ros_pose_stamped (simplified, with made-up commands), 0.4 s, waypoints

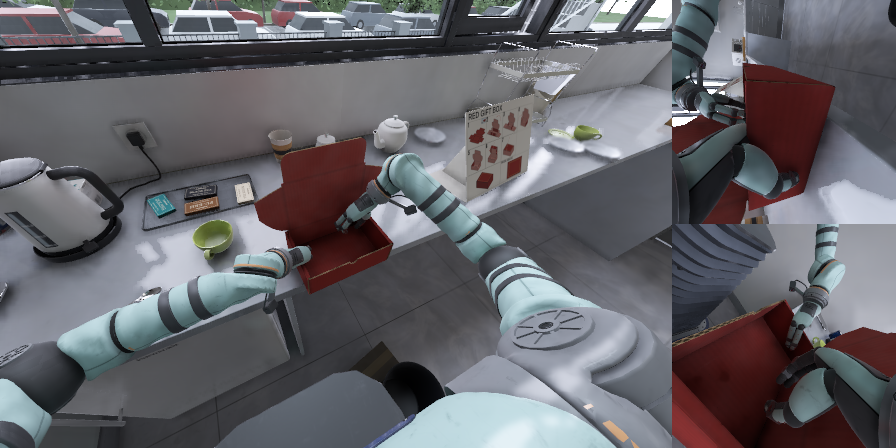R 468 -266 920, 21 3 -98, -3 100 2, 26, tips 13 22 103, 17 59 104, 4 64 105. L 465 -101 880, 63 2 -78, -6 100 -3, 5, tips 12 -30 103, 17 -47 103, 4 -48 105. Base. Head -25 42. Camera 125 -36 1382, 59 -31 -74, -42 -91 5
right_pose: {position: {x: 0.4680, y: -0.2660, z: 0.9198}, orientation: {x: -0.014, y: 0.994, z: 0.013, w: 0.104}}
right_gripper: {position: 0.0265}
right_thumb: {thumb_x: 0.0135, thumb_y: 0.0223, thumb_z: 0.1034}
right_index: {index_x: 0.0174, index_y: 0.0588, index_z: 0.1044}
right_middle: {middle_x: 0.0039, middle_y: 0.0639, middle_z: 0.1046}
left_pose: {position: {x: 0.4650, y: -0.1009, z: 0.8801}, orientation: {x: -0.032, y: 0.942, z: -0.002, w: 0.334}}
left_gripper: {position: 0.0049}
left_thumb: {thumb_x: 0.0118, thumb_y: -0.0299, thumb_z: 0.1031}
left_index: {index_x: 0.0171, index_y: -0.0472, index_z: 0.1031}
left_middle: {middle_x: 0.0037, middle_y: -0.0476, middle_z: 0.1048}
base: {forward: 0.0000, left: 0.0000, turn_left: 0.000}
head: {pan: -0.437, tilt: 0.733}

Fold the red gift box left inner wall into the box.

right_pose: {position: {x: 0.4787, y: -0.3255, z: 0.9326}, orientation: {x: -0.023, y: 0.973, z: 0.027, w: 0.228}}
right_gripper: {position: 0.0217}
right_thumb: {thumb_x: 0.0129, thumb_y: 0.0237, thumb_z: 0.1042}
right_index: {index_x: 0.0174, index_y: 0.0561, index_z: 0.1054}
right_middle: {middle_x: 0.0039, middle_y: 0.0587, middle_z: 0.1047}
left_pose: {position: {x: 0.4662, y: -0.1012, z: 0.8798}, orientation: {x: -0.032, y: 0.939, z: -0.003, w: 0.343}}
left_gripper: {position: 0.0008}
left_thumb: {thumb_x: 0.0139, thumb_y: -0.0420, thumb_z: 0.0991}
left_index: {index_x: 0.0171, index_y: -0.0413, index_z: 0.1021}
left_middle: {middle_x: 0.0038, middle_y: -0.0425, middle_z: 0.1023}
base: {forward: 0.0004, left: 0.0000, turn_left: 0.000}
